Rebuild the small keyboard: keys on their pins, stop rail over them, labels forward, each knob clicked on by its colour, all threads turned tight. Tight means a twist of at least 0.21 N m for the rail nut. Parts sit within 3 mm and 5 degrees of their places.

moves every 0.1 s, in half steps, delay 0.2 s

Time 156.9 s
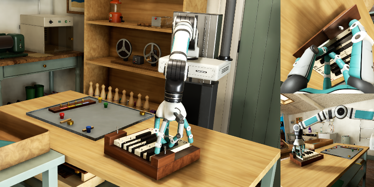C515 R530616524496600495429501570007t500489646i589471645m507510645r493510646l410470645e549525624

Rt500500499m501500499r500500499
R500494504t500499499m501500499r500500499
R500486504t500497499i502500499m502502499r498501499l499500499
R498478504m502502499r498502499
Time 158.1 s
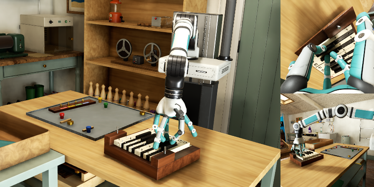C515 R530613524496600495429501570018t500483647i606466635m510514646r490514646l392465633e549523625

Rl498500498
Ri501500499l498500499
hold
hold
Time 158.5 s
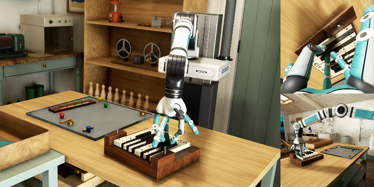C515 R530613525496600495429501570018t500483647i612463630m510514647r490514646l387464629e549522625

R494478508t500497500m502502500r498502500
R488462516t500493500m504505500r496505500
R469460540t500490500m506507500r494508500
R451470567t500489500m507509500r493509501
R439476584501498498500t500489500m507510500r493510501
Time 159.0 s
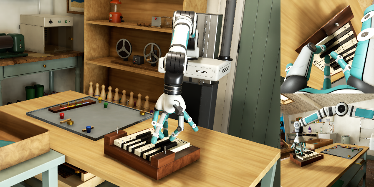C515 R528608527496600495429501570026t500478647i613463629m512517647r488516646l387464629e547514628

R435484586t500489500m507510500r493510500
R435490586t500490500m507509500r493509500
R436492584
R436492584503500499500
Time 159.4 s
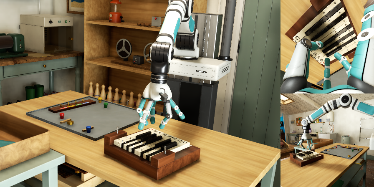C515 R515604544497600495428501570053t500465647i613463629m520528647r480527647l387464629e541497638

R435492586
R435494586
R435496586
R435496586502498501500
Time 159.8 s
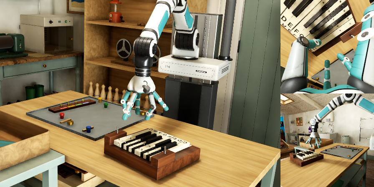C515 R501603563498600496428501569064t500460647i613463629m524532647r476532647l387464629e536487648

R435496586503498499500
R436496584
R436498584
R435498586
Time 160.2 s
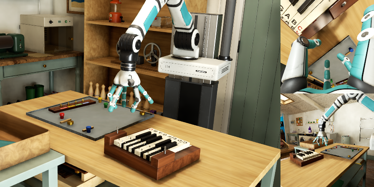C515 R485602584498600497427501569064t500460647i613463629m524532647r476532647l387464629e530481657

R435498586502498501500
R436498584
R436500584503500499500
R436502584
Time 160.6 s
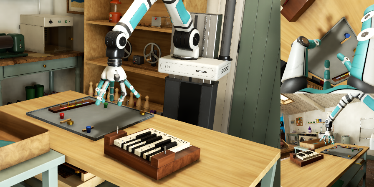C515 R472602600498600497427501568064t500460647i613463629m524532647r476532647l387464629e525478665

R436500584
R438502585
R438504585502498501500
R436506584
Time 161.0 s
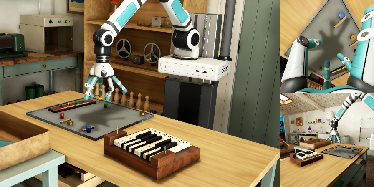C515 R457603621499600498427501568064t500460647i613463629m524532647r476532647l387464629e519477673

R436508584
R438510585
R439512584503500499500
R439516584
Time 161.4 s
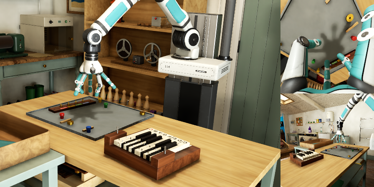C515 R442605639499600498426501568064t500460647i613463629m524532647r476532647l387464629e512478680

R438522581
R441528580
R444536577502498501500
R450550569
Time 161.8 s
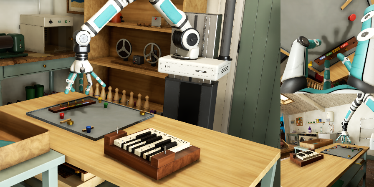C515 R430609655500600499426501568064t500460647i613463629m524532647r476532647l387464629e503484686

R460560554
R478556531
R494544513
R501524503
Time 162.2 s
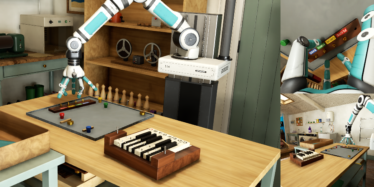C515 R420622669501600500426501567064t500460647i613464629m524532647r476532647l387464629e493493690

hold
hold
hold
hold
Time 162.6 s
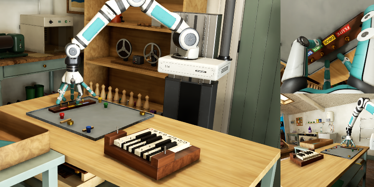C515 R419626669500600500426500567064t500460647i613464629m524532647r476532647l387464629e492495690

hold
R504498497
hold
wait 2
R504510502
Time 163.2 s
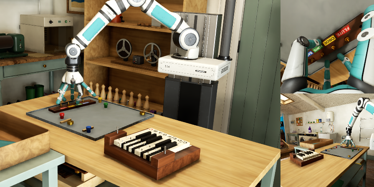C515 R419626668500600500426500567064t500460647i613464629m524532647r476532647l387464629e492495689

R504522502
R504524502
R502520501
hold
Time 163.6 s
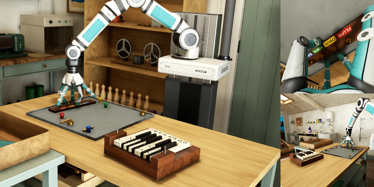C515 R420630669500600500426500567064t500460647i613464629m524532647r476532647l387464629e491497689

R502502501
hold
hold
R503500499t500503500m498497500r503497500
R503502499t500505500m497496500r503496500
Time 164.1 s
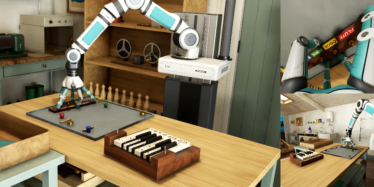C515 R420632669500600500426500567064t500460647i613464629m524532647r476532647l387464629e490498689

Rt500505500r503496500
Rt500505500m497496500r503496500
Rt500499500m499500500r503496500
Rt500504499m498497499r502497499
R504500502t500510496i496501504m495493497r505493497l503501503
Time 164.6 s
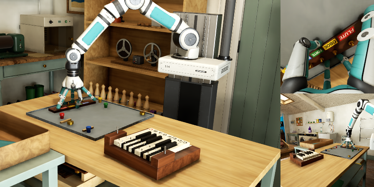C515 R420632669500600500426500567056t500464647i613464629m521529647r479529647l387464629e490498689

R504498502t500516494i494502505m493489495r508490495l506502505
R502492501t500516493i494502505m492488495r508489495l506502505
R502484501i494502505l506502505
R502476501i494502505m494488496r506488496l506502505
R502468501t500515494i494502505l506502505
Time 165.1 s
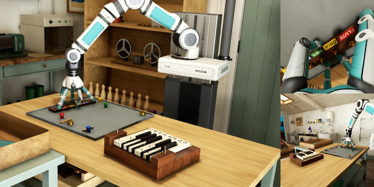C515 R420630669500600500426500567053t500466646i606466635m519528646r481529646l394466635e491497689

R502450501i494502504r505488495l506502504
R504432502i494502504l506502504
R504414502
R504400496500498500500i494502504m495487495r504488496l506502504
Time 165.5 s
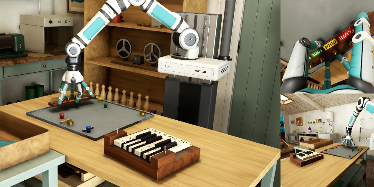C515 R420618669500600500426500567053t500466646i601467639m519528646r481528646l398467638e495491690

R513402478500492500500
R524414456501484498500
R537440434501476498500
R546466416500470500500
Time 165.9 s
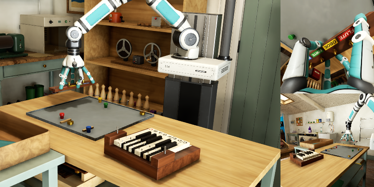C515 R423599662500600500420500560053t500466646i600466640m519528646r481528646l400466639e503482690

R550486407500468500500
R549494406500466500500m496486495r504487495l505503503
R548496408498466499500
R550496408498468499500
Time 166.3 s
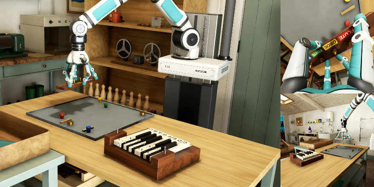C515 R432597644500600501409499541053t500466646i600466640m520528646r481528646l400466639e509479682

R550498407500468500500r503487496l506503504
R549498406500466500500
R549498406498466499500
R550498408498466499500
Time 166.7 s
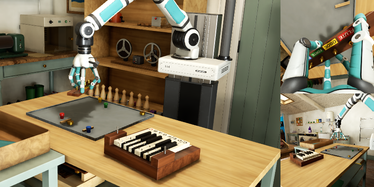C515 R444596620500600501401500514053t500466646i599466640m520528646r481528646l401466640e513480674

R548496408498466499500
R548498408498468499500
R548498408500468500500m497486495r502486495
R550496408500466500500
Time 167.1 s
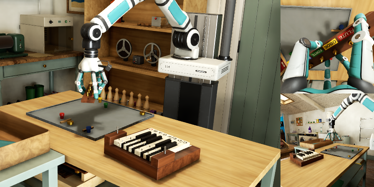C515 R453596602500600500400500491053t500466646i599466640m520528646r481528646l401466640e517484664

R550498408498466499500
R548498408498468499500
R548496408497468501500
R548498408497466501500
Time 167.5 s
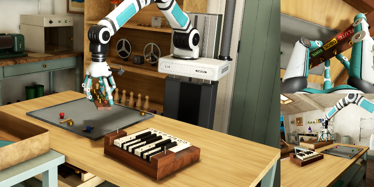C515 R464596581500600500406500466053t500465646i599466640m520528646r480528646l401466640e520490654

R548498408500466500500
R548498408500466500500
R547496409498468499500
R544496415498470499500
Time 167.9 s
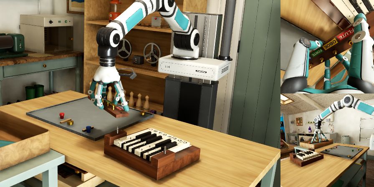C515 R476596557500600501420500440053t500465646i599466640m520528646r480528646l401466640e524501643

R536498431498474499500t500516494m498486495r501486496
R527498451498482499500
R512496475497490501500
hold
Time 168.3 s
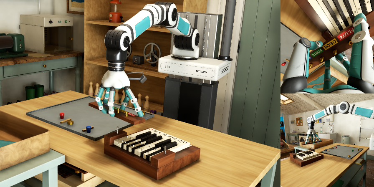C515 R483596543500600500431500428053t500465647i599466640m520528646r480528646l401466640e526515634

hold
hold
hold
hold
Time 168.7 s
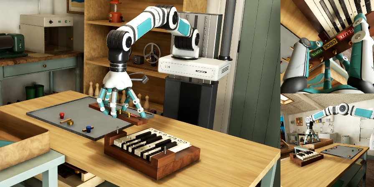C515 R483596543500600500431500427053t500465647i599466640m520528646r480528646l401466640e527515634

R499498506
R496498507
R497498505
Rt500517493m499486495r500486496
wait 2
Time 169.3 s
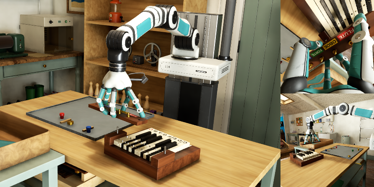C515 R483597543500600499431499427053t500465647i599466640m520527646r480528646l401466640e526515634

B501503500
B503514500
B506529500
R507498499502500501500 B510543500
B511549500
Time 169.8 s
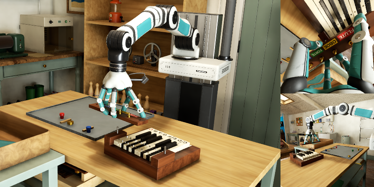C515 R485596541500600499431500427053t500465647i599466640m520527646r480528646l401466640e531515630

B511547499
B509538499
B506524500
hold
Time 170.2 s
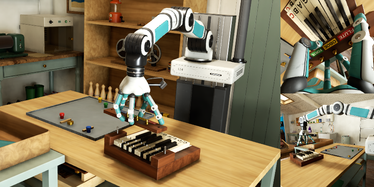C515 R502597527499600500431500427053t500465647i599466640m520527646r480528646l401466640e547515617

hold
hold
Rm500486496r499486496
hold
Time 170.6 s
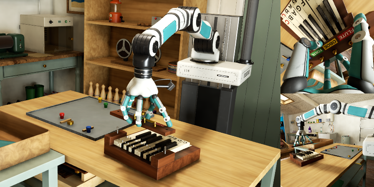C515 R504596525500600500431500427053t500465647i599466640m520527646r480528646l401466640e548515616

hold
hold
hold
R500516504
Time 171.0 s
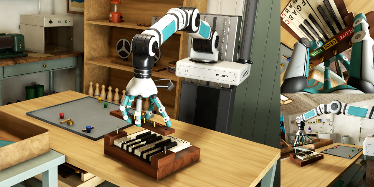C515 R505597525500600500431500427053t500465647i599466640m520527646r480527646l401466640e548515616

R500536504
R500544504
R500538504
R500522504
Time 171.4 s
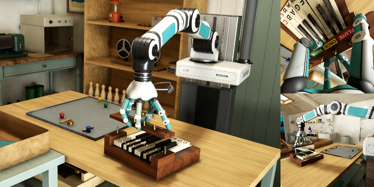C515 R505602525500600500431500427053t500465647i599466640m520527646r480527646l401466640e548518615

hold
hold
hold
hold
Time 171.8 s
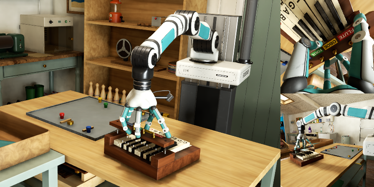C515 R505606525500600500431500427053t500465647i599466640m520527646r480527646l401466640e548519614

hold
R501498503501500498500
R502502501502500496500m501486496r498486496
R499504502
R498504504
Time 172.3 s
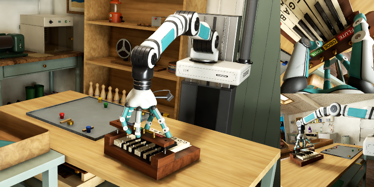C515 R505607525501600501431501427053t500465647i599466640m520527646r480527646l401466640e548521614

R501502503
R501506503
R501508503
R498508504
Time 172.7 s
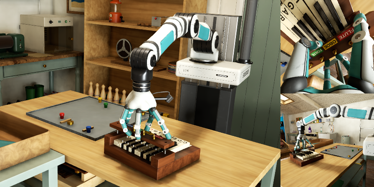C515 R505608525501600501431502427053t500465647i599466640m521527646r480527646l401466640e547522614

R500508504
R500508504
R500508504
R501508503
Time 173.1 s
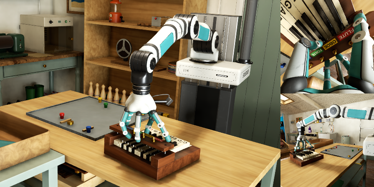C515 R505611525501600501431502427053t500465647i599466640m521527646r480527646l401466640e547523613

R499508502
R499510502
R498508504
R500506504
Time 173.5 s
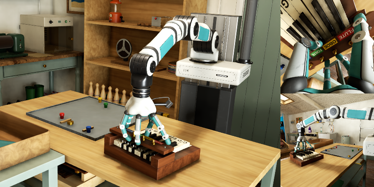C515 R505614524501600501431502427053t500465647i599466640m521527646r480527646l402466640e547525613

hold
R501500503
hold
hold
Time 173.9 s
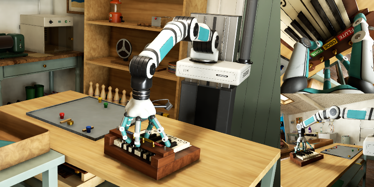C515 R505615525501600501431502427053t500465647i599466640m521527646r480527646l401466640e547525613

Rt500513495i497502502m501489497r501493498l504503502
Rt500504498i499501501m500496499r499497499l501501501
Rt500499500i500501500m500501500r499500500l499500500
Ri500501500r499500500l500500501
Rm501500500r499500500
Rt500499500m502500500r499500500l503501501
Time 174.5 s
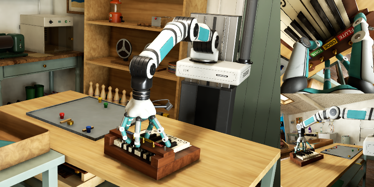C515 R505615525501600501431502427056t500463647i600466639m520529646r480529646l400465640e547525613

Rt500497500m503502500r497502500l504502502
Ri499500501m503502500l502501501
Ri499500501m503502500r497502500l500501500
Rm501500500r499501500
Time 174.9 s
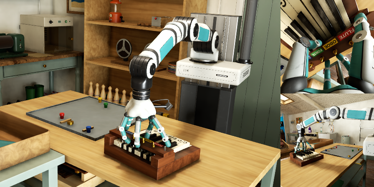C515 R505615525501600501431502427061t500461647i600466639m523531647r478531647l402466640e547525613

hold
Rr501499500
R498496504l500501500
R498492504i500500499
R500488504i500501500
R501478503i501500500
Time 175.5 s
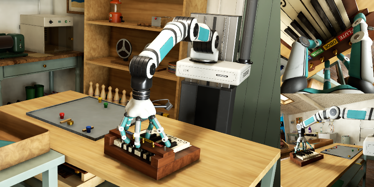C515 R505614525501600501431502427062t500460647i599466640m524531647r477531647l402466640e547525613

R501466503l500499500
R499452502i503499498r500501500l496499497
R500448504i507499494l491498494
R500466504i510498492m500501500l489498492
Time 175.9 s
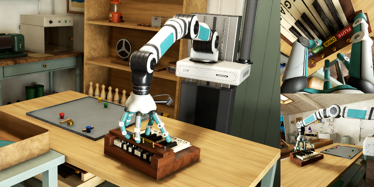C515 R505608524501600501431502427062t500460647i600466639m524531647r477531647l401466640e547522614

Rl490498493
Ri507499494l494499495
Rl496499497
R498494504t500502500i503499497m499499500r501498500l497499498
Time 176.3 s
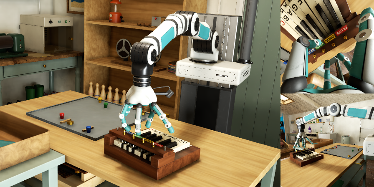C515 R505604525501600501431502427063t500460647i610464631m524532647r477532647l389464631e548520614

R496478509t500506500m497496500r503496500
R488462516t500509500m495493500r505493500
R466458541t500511500m493491500r506491500
R443468566t500511500m493491500r507490500
